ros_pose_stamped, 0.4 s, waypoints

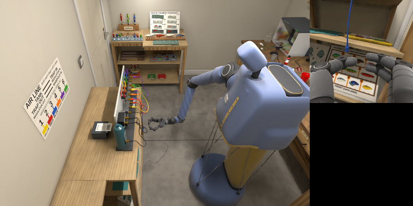R 707 -419 476, 98 18 -4, 18 -98 10, 20, tips 0 -22 159, 15 20 160, -15 20 160. Base. Camera 656 935 2076, -1 -73 -69, -100 1 0
pose: {position: {x: 0.7072, y: -0.4190, z: 0.4758}, orientation: {x: -0.714, y: -0.102, z: -0.692, w: 0.026}}
gripper: {position: 0.0200}
thumb: {thumb_x: 0.0000, thumb_y: -0.0221, thumb_z: 0.1586}
index: {index_x: 0.0152, index_y: 0.0204, index_z: 0.1600}
middle: {middle_x: -0.0152, middle_y: 0.0203, middle_z: 0.1599}
base: {forward: 0.0000, left: 0.0000, turn_left: 0.000}

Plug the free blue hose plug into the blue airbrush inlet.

pose: {position: {x: 0.7152, y: -0.4211, z: 0.4518}, orientation: {x: -0.715, y: 0.002, z: -0.699, w: 0.005}}
gripper: {position: 0.0206}
index: {index_x: 0.0152, index_y: 0.0204, index_z: 0.1601}
middle: {middle_x: -0.0152, middle_y: 0.0206, middle_z: 0.1596}
